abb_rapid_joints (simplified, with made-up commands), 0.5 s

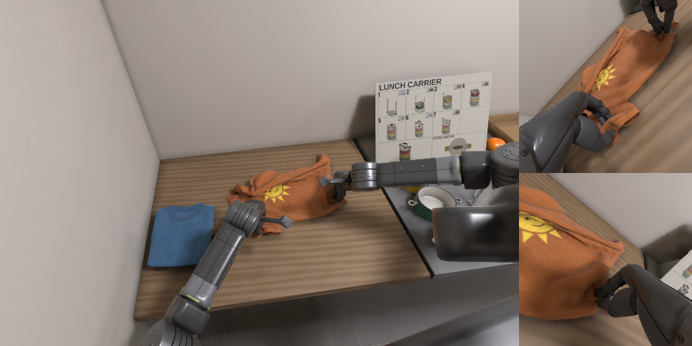R joints 83 38 -108 87 43 -56 85, 579 -216 17, 0 0 -100, 97 -24 0, 0, tips 15 38 125, 24 51 126, 7 52 126, -10 43 56, -22 42 51. L joints 43 22 -49 89 29 -64 22, 551 68 17, 5 -2 -100, -91 42 -5, 16, tips 15 -29 124, 24 -60 126, 7 -59 125, -10 -40 66, -21 -39 60. Torso joints 304. Base. Camera 26 193 764, 70 -18 -69, -29 -96 -4
T_ROB_R: MoveAbsJ [83.2,37.8,-108.2,86.8,43.2,-56.2,85.4], v10, fine, tool0;
T_ROB_R: g_MoveTo 0.0;
T_ROB_R: Set_thumb [14.7,38.1,125.3];
T_ROB_R: Set_index [24.1,51.1,125.9];
T_ROB_R: Set_middle [6.7,51.8,125.8];
T_ROB_R: Set_ring [-9.8,42.8,55.6];
T_ROB_R: Set_little [-21.7,41.9,51.0];
T_ROB_L: MoveAbsJ [42.7,22.0,-48.9,89.1,29.5,-64.3,22.1], v10, fine, tool0;
T_ROB_L: g_MoveTo 15.6;
T_ROB_L: Set_thumb [14.7,-29.3,124.1];
T_ROB_L: Set_index [24.1,-60.4,125.6];
T_ROB_L: Set_middle [6.7,-59.4,125.4];
T_ROB_L: Set_ring [-10.3,-40.5,65.9];
T_ROB_L: Set_little [-20.9,-38.8,59.6];
Set_torso [304.1];
Set_base [0.0,0.0,0.0];

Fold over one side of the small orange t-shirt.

T_ROB_R: Set_thumb [21.2,84.7,97.2];
T_ROB_R: Set_index [17.0,27.8,113.8];
T_ROB_R: Set_middle [3.6,30.2,111.5];
T_ROB_R: Set_ring [-9.9,43.0,55.3];
T_ROB_R: Set_little [-21.2,41.4,51.5];
T_ROB_L: MoveAbsJ [42.4,22.0,-49.0,89.0,29.3,-64.0,22.1], v10, fine, tool0;
T_ROB_L: g_MoveTo 0.0;
T_ROB_L: Set_thumb [14.7,-36.1,124.7];
T_ROB_L: Set_index [23.3,-49.2,125.4];
T_ROB_L: Set_middle [6.7,-49.3,125.5];
T_ROB_L: Set_ring [-10.5,-40.5,66.0];
T_ROB_L: Set_little [-21.1,-38.8,59.5];
Set_base [0.2,-0.1,0.0];
